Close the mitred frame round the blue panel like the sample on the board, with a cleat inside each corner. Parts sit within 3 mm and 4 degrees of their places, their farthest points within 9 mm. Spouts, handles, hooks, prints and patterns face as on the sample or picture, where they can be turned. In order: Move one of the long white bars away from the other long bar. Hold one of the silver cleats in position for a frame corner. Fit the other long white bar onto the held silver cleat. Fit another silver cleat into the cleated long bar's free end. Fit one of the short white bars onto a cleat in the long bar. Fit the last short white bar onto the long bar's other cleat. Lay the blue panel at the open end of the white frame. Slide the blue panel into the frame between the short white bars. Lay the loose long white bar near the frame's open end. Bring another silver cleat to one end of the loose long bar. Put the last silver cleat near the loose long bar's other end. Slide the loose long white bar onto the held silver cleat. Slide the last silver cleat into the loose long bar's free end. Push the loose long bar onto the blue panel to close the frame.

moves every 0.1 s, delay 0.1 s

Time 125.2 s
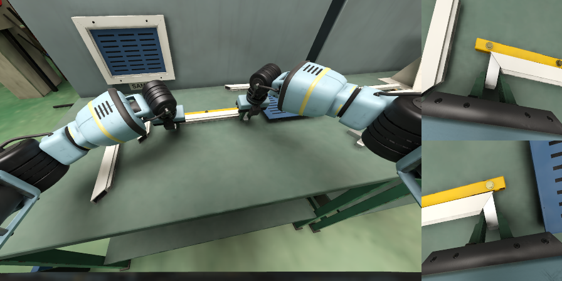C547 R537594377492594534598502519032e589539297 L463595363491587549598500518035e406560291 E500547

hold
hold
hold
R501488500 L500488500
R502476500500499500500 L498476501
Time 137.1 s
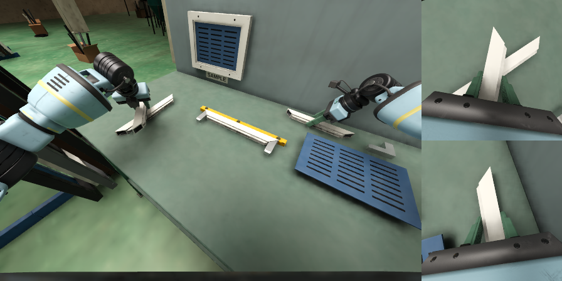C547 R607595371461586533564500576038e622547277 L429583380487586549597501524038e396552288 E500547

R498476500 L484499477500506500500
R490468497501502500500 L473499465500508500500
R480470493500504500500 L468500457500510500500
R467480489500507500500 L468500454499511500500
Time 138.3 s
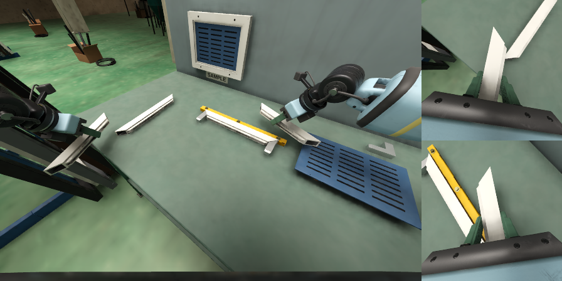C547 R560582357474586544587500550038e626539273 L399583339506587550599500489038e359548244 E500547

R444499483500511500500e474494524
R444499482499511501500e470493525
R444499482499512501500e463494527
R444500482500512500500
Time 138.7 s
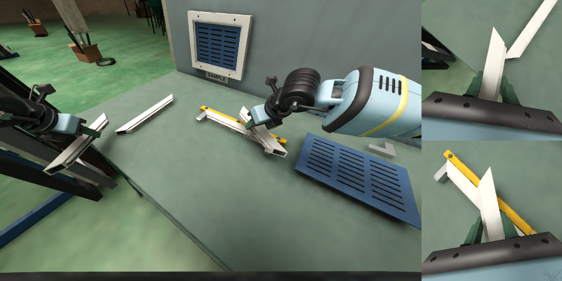C547 R535582349482586547594501535038e615537284 L399583339506587550599500489038e359548244 E500547

R444500483500512500500
R444499483500512500500
R444499482500512500500e444495521
R444499482500512500500e440494517
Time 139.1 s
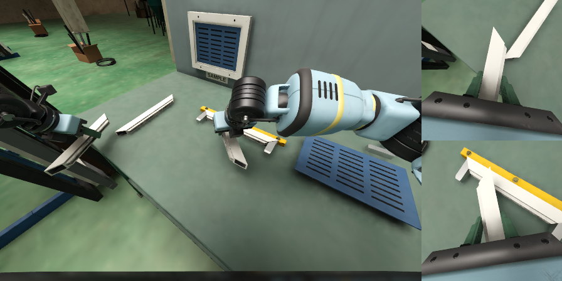C547 R511582341491586550599501517038e594537295 L399584339506587549599500489038e359548244 E500547

R444499482500512500500e439495512
R445499483500511500500
R447499483500511501500
R454499485500509501500
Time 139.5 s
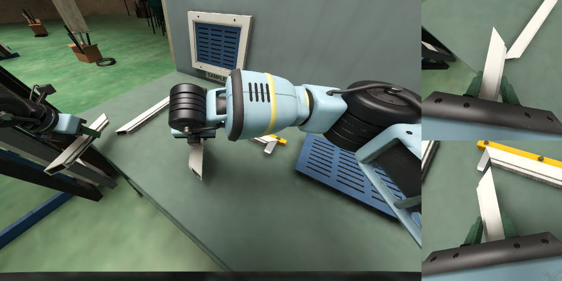C547 R487582334500587550600501499038e567535301 L399584339506587550599500489038e359548244 E500547

R464499488500507500500
R480499493500504500500
R493499497
hold
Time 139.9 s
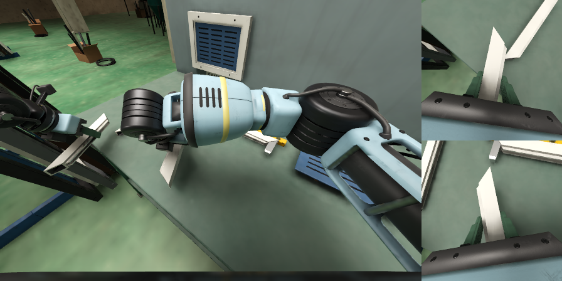C547 R474582329505587550599501490038e549535299 L399584339506587550599500489038e360548244 E500547

hold
R500500500
B498501494
R500500500500501500500 B494501482
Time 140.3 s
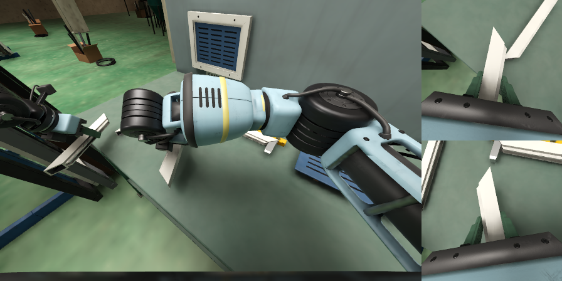C547 R474582329504587550599501490038e548535299 L399584339506587550599500489038e359548244 E500547

B490502468
B486504455
B482505443
B479506434
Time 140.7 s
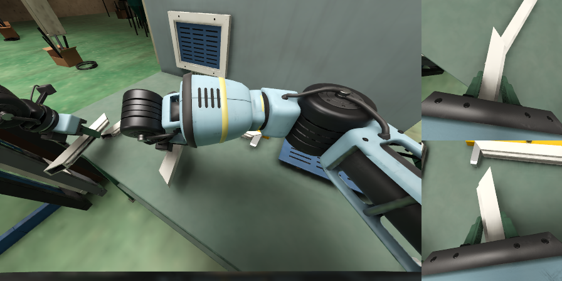C547 R474582329505587550599501489038e546535301 L399584339506587549599500489038e358548242 E500547

B478506430
B477506428
B478506428
B479506433
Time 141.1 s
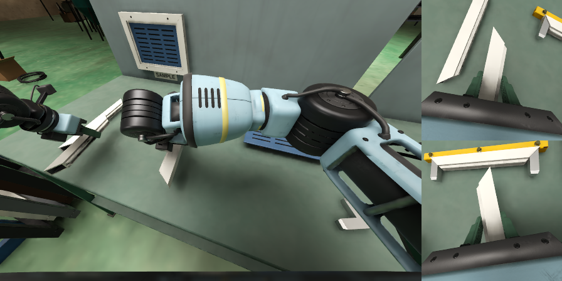C547 R474582330504587550599501489038e548535299 L399584339506587549599500489038e359548244 E500547

R500499500 B481505440
B485504450
B489503462
B493502476
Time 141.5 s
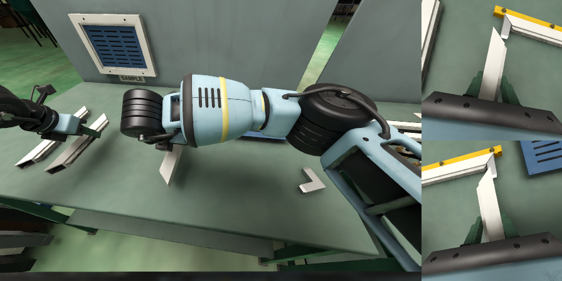C547 R474582330504587550599501489038e547535301 L399583339506587550599500489038e359548243 E500547

hold
hold
hold
hold
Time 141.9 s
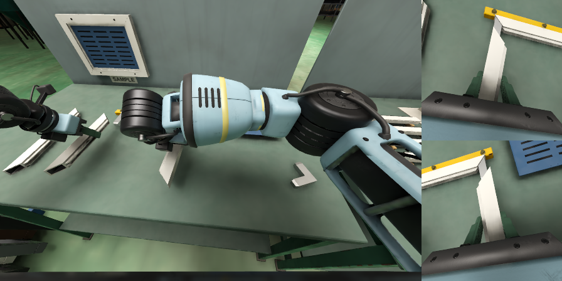C547 R474582329505587550599501489038e548535299 L399584339506587550599500489038e359548244 E500547

hold
R500504499 L500505499
R500509500 L500510500
R500507500 L500507500
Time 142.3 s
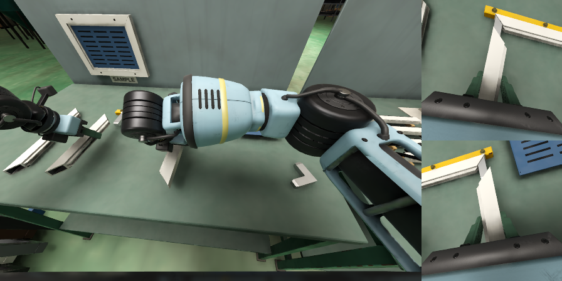C547 R474583329505587550599501489038e548535299 L399585339506587549599500489038e359549244 E500547

L500501500
hold
hold
R498507499500499500500 L498507497
R497514498500498500500 L497514494500499500500
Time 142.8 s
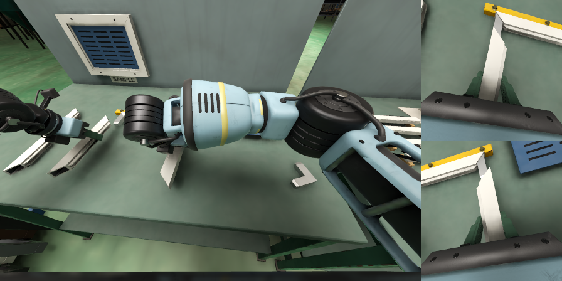C547 R474585330504587550599501489038e548536299 L399587339506587550599500489038e359549244 E500547

R498516498 L498515495
R499513499 L500513498
R500512500 L500512499
R500510500 L500509500
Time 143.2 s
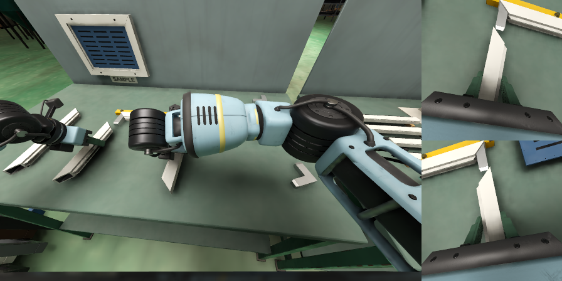C547 R473591329504587550600501491038e548540299 L398593337505587550599500490038e359550242 E500547

L500505500
hold
hold
hold
R501502504 L501501504500500501500
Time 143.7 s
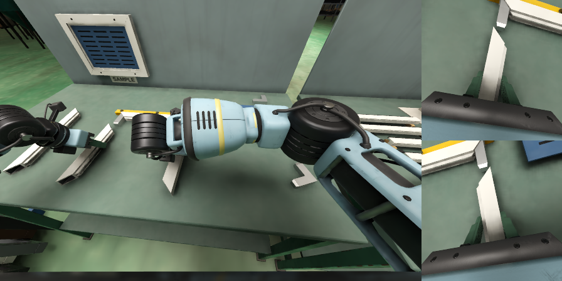C547 R473594329504587550600501491038e548541299 L398596337505587550599500490038e359550241 E500547

R501504509 L502503509
R501504510 L502503510
R500501509 L501501509
R500499509 L501499508501500500500
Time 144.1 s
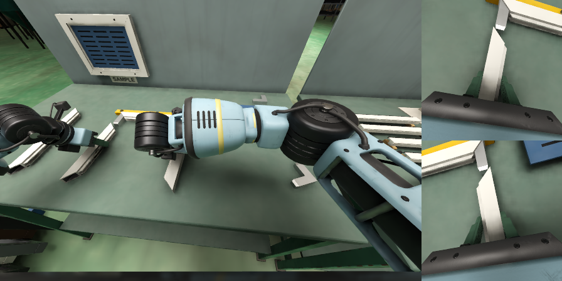C547 R473595332504587550600501491038e548542299 L399597340505587550599501490038e360552244 E500547

R501499510 L501499509
R502499513 L502499513
R501499517 L502499516
R502499518 L502499518
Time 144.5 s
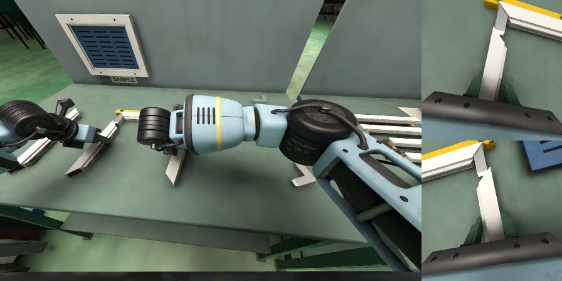C547 R473595337504587550600501490038e547542299 L399597344504587549600501491038e362554248 E500547

R503499521 L503499520502501500500
R504500523 L503499521
R505499523503500500500 L503498521
R505499522 L503498521503501499500
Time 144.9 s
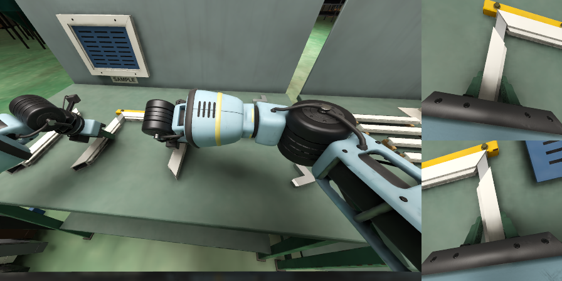C547 R474595343503587548600501491038e547543300 L400597350504587549600501490038e364556254 E500547

R506499522 L503498520
R505499521 L503497519
R506499521 L503497519
R506498519503502499500 L503496517503501500500
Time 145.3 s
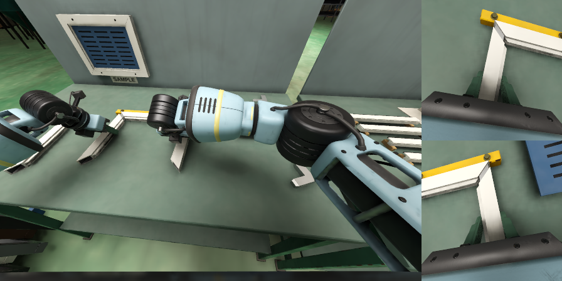C547 R474595349503587549600501492038e547543299 L401597357505587550599500490038e368557259 E500547

R506498517504502499500 L503496514504501500500
R506498513 L503496511
hold
hold
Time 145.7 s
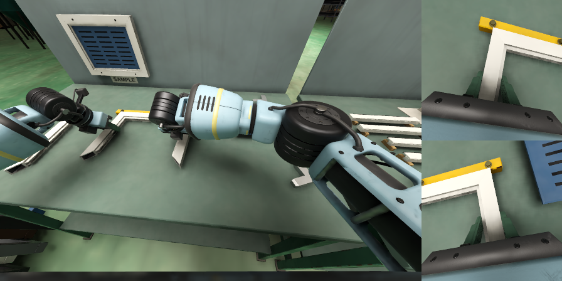C546 R475595352503587550600501491038e546543300 L401596360505586550599501490038e369558262 E500547

hold
R504499508 L502498506
R503500505 L502499504
R502500503502500500500 L501500502502500500500
R501500501502500500516 L501501500501500500516
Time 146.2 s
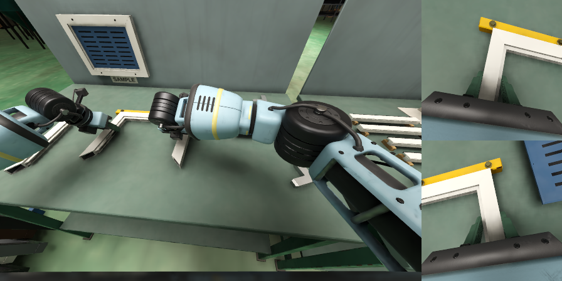C547 R475595352503586551600501491038e546543299 L401596360505586551599501490038e369558261 E500547

R501500501
hold
hold
hold
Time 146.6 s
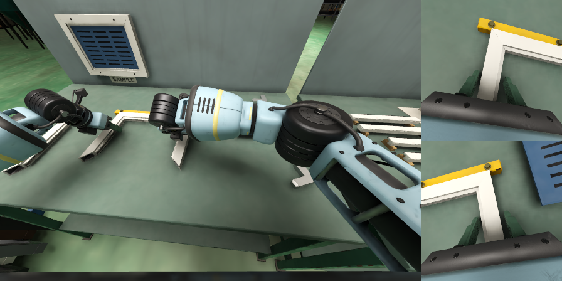C547 R475595352503585552600501491054e546543299 L401597360505585552599501490054e368558260 E500547

hold
hold
R500488500 L500487500e499492502
R501475500 L502475500
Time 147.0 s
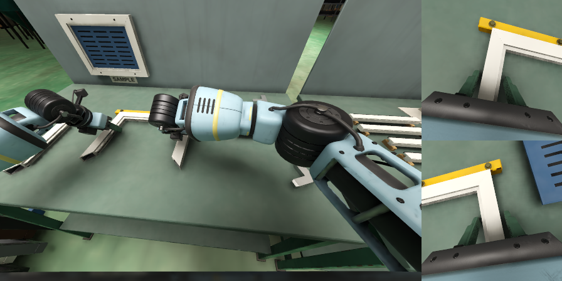C547 R475595352503585552600501491054e546543299 L401597359505585552599501490054e368558260 E500547

R510469501499500501500 L510469501499500499500
R521471503498500502516 L523472503498500498516
R539482507497500503500 L541482506498500498500
R553493509497500504500 L556493507497500497500
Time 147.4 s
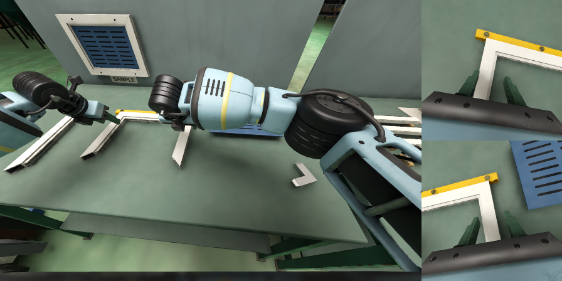C547 R479583352502586551600503491060e551537300 L405585360506586551599499490060e370554264 E500547

R561499511496500505500 L563499507496500496500
R561499510496500505500e560501495 L563498508496500496500
R560499510496500505500e556501491 L561499508495500497500
R559499510496499505500e554503487 L561498508496501496500
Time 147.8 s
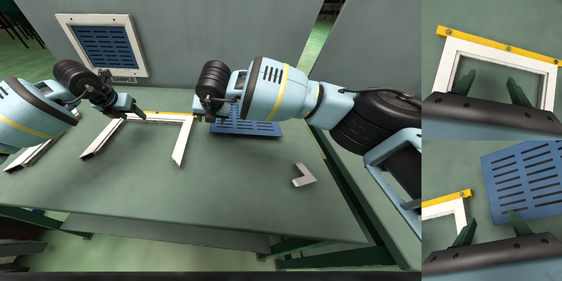C547 R504581357496588547599509491070e576537300 L431583363510588546599494490070e382555277 E500547

R560500510496499505500e551505484 L562500507496501496500
R560499510496500505500e545504483 L562499507496500496500
R560498509496500505500 L562498507496500496500
R559499509496499505500 L562499507496501496500
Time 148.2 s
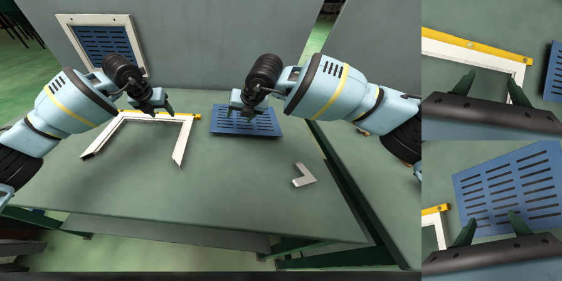C547 R530580361489590542598516492070e598538293 L458582366516590540599487490070e399555289 E500547

R558499510496499505500 L562498508497501497500
R555500509497500504500 L561499508497500496500
R546499507498500504500 L560499507496501496500
R533499505498499503500 L557499507496501496500
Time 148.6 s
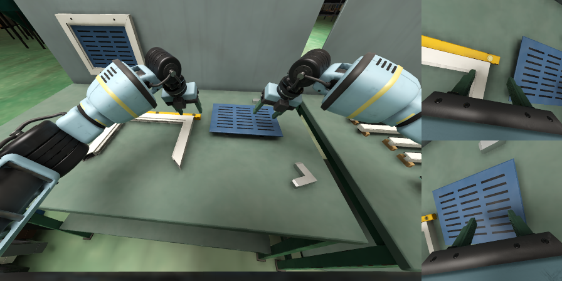C547 R555580365482591537597523491070e613541285 L485582369521591535598482490070e421553298 E500547

R517499504 L547498506498501497500
R505500502 L535499504499500498500
R500500500 L518499502
L505500501
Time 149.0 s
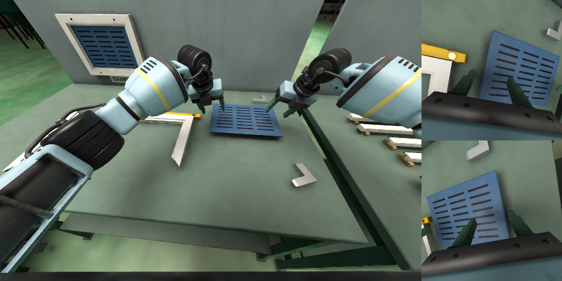C547 R564580367479591535596526492070e616541283 L506581372525592530597477490070e441549300 E500547

L500500501500500500500
L500500500
R500501501 L500501500
R500508503 L500509503
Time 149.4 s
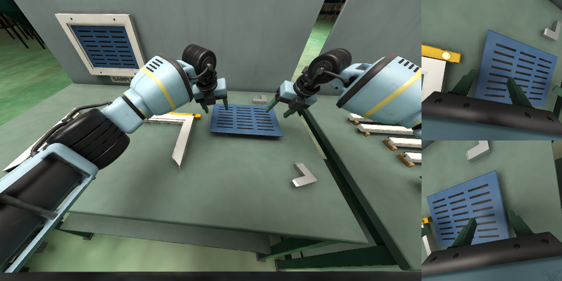C547 R564580367479591535596525492070e616541282 L508581372525592530597477490070e443548300 E500547

R499516505 L501516506
R499518505 L502518505
R499516503 L502515503
R497511501 L503511501
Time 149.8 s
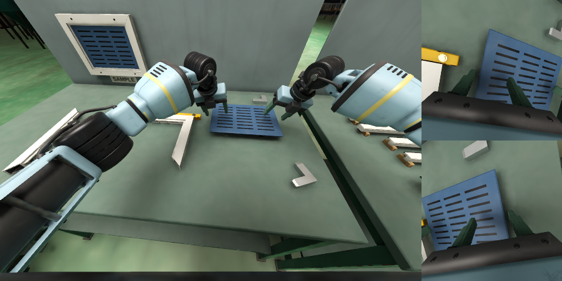C547 R564585368479591535596525492070e615544283 L508587374525592530597477490070e444550300 E500547

R495508501 L505508499
R494504501 L507504499
R493501501500501500500 L507502499
R492500500 L507500499
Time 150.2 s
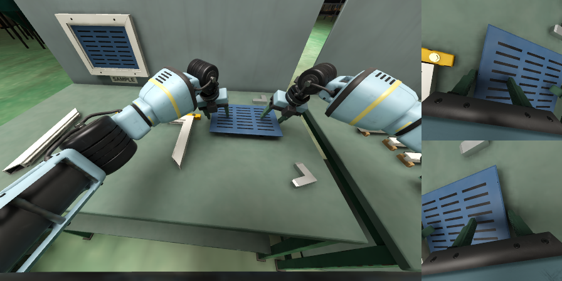C547 R562589369479591535596525492070e614545284 L510590374525592530597477490070e446552299 E500547

R492500500 L507500499
L507499499500501499500
R493499500 L507499499
hold
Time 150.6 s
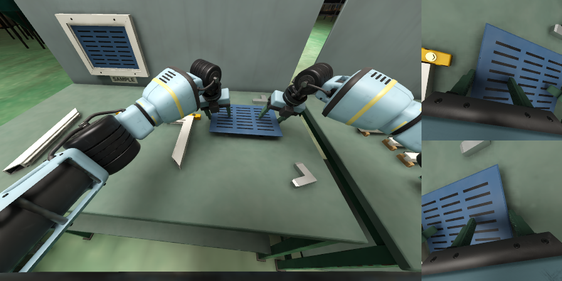C547 R561589369481592535597524490072e613545285 L511591374524592530597478491072e448551299 E500547

hold
R492490500e498493502 L507490498
R490481499 L506481497
R484479494 L499479492
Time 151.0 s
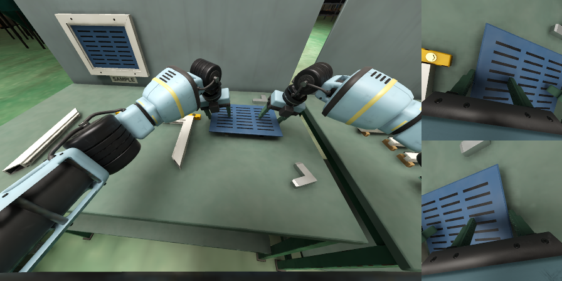C547 R561588369481592535597524490073e612544285 L511590374523592530597478491073e448550299 E500547

R476484488 L491484486
R466490481 L481491479
R458495476 L474495474
R455498473 L470498471
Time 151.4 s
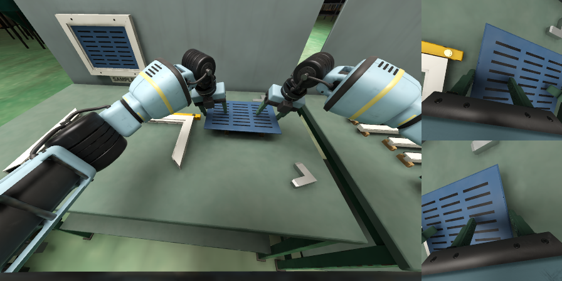C547 R554582364481592535597524490073e612541285 L505584369523592531597479491073e437551300 E500547

R455498472500498502507 L470498470499501498507
R455498472 L470498470
R455498472e488497508 L470498471
R454498471 L469499470
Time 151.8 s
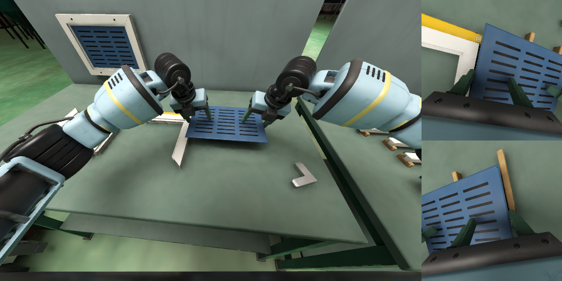C547 R539582353482592535597523490073e609541287 L489583358523592530597479491073e417556296 E500547

R454497472 L469498470
R455497472 L470498471
R455498472 L470499471
R455498472 L470499471
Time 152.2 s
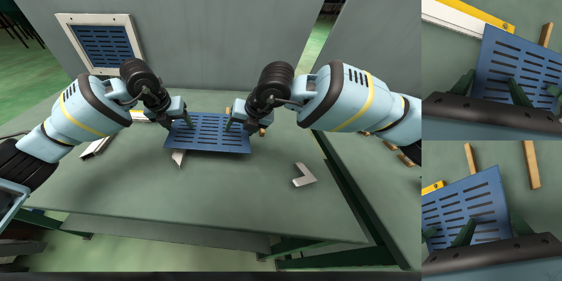C547 R522581341482592535597523490073e603540291 L473583346523593530597478491073e400559289 E500547

R455498471 L470499471500501497500
R455498471e471497511 L470499471
R455498472e471496510 L470499471
R455497472e466497510 L470499471
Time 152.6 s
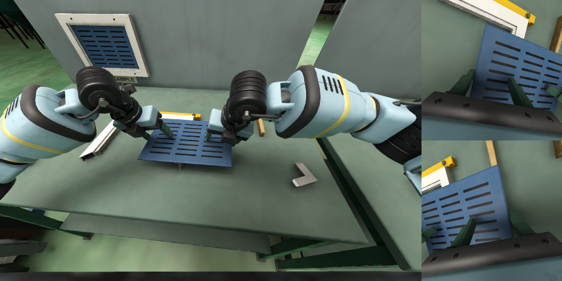C547 R506582329482592535597522490074e592539296 L456583335523592530597478492074e383560277 E500547

R455498471e465499509 L470499471
R456498471e464500507 L470499471
R455498472e463500506 L469498471
R455498472e459498504 L469499471
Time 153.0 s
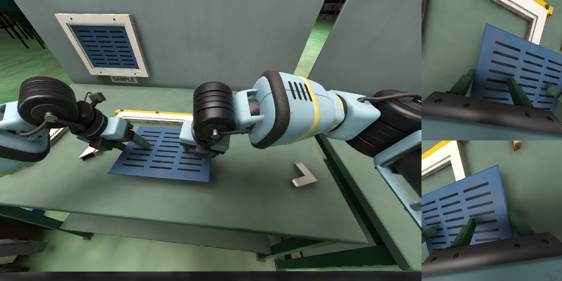C547 R490582318482592534597522491074e577538300 L440583323524592530597478492074e369557261 E500547

R456498471 L470500471
R456497472 L470498472
R456499472 L470499471
R456498472 L470499472
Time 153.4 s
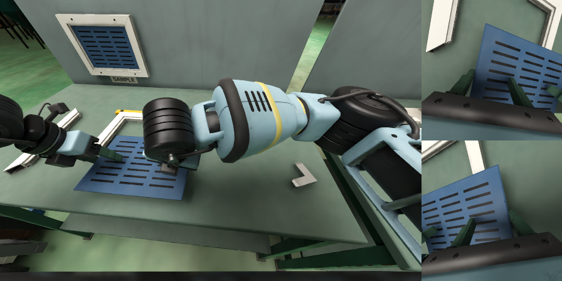C547 R474582306482592534597522491074e560537301 L424583311524592530597478492074e358549240 E500547

R458498473 L472500473
R466502479 L479504478
R475507485 L489508485
R484513492 L498514492
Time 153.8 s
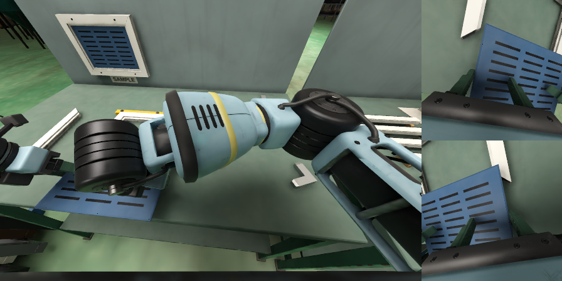C547 R460582296482592534597522491074e544537298 L409584301524592530597478492074e355534219 E500547

R490516497 L503518496
R492518499 L506520497
R493516499 L507518498
R494509499 L507510498
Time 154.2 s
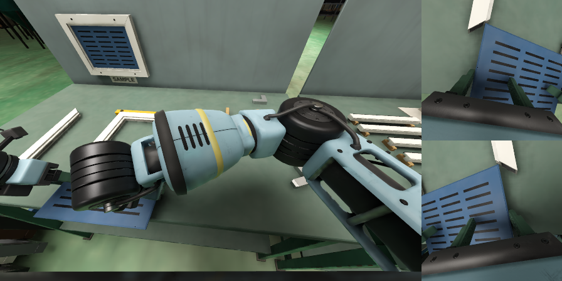C547 R457590294482592534597522491074e541541297 L406591299524592530597478492074e355531215 E500547

L508503498
R494499499
L508500499
hold
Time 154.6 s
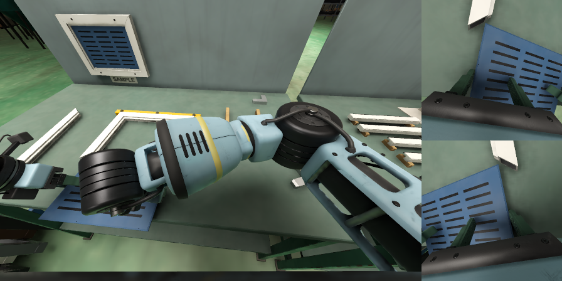C547 R457592293482592534597522491074e541542297 L406594299524592530597478492074e355531216 E500547

R495499500501499503500 L507501500
R496500500 L508502500501501497500
R496501501502499503500 L508502501
R496501503 L508502503501501498500
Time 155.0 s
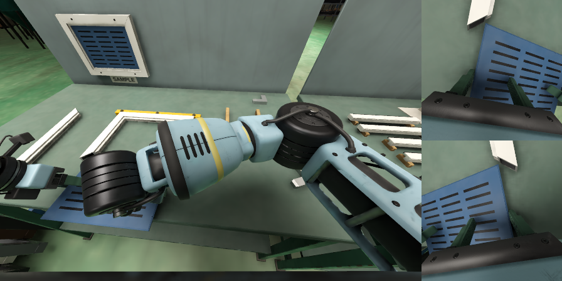C547 R457593294482592535597523491073e541543298 L407595299524592531597477491073e355531216 E500547

R495500505 L508501505501501498500
R495499506 L508500506
R495498507 L508499506
R495498507 L508499506
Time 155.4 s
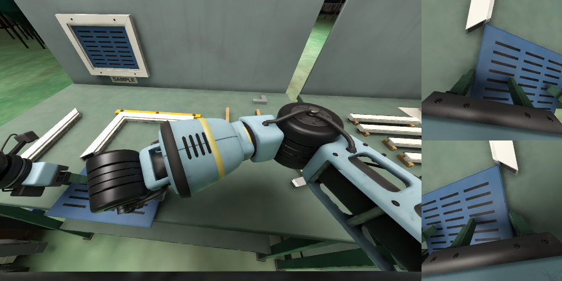C547 R457594296482592536597523491073e542543298 L407595301524592532597478491073e355533218 E500547

R495498504 L507499504
hold
hold
hold
R496498506 L508499506
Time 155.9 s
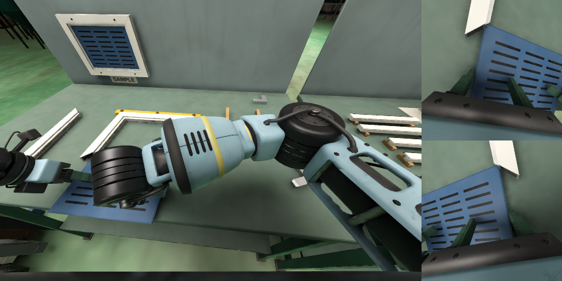C547 R458593298481592536597523491073e542543298 L407595303524592532597478491073e354535219 E500547

R497497513e504498501 L508499513
R497498517e506497502 L508499516
R497498516 L508499516
R497498515 L508499515
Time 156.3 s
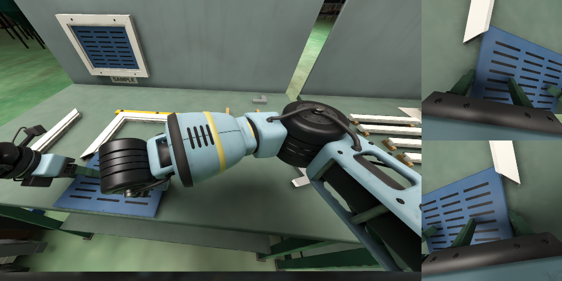C547 R458593302481592536597523491073e544542298 L408595307524592532597478491073e355539224 E500547

R497497515 L508499515
R497498515 L509499515
R497498514 L507499515
R501498508 L502499509
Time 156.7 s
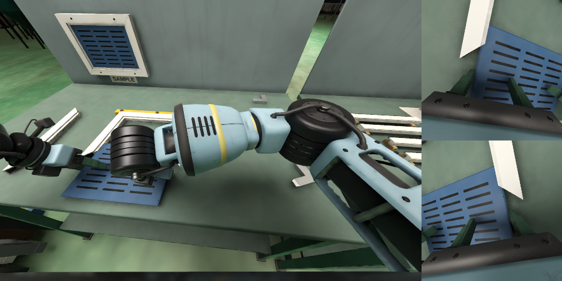C547 R459593309481592536597523491073e546542299 L408595314524592531597478491073e355545230 E500547

R506497502 L497499504
R509495499 L493495501
R510492499 L491492501
R506486500 L494486500
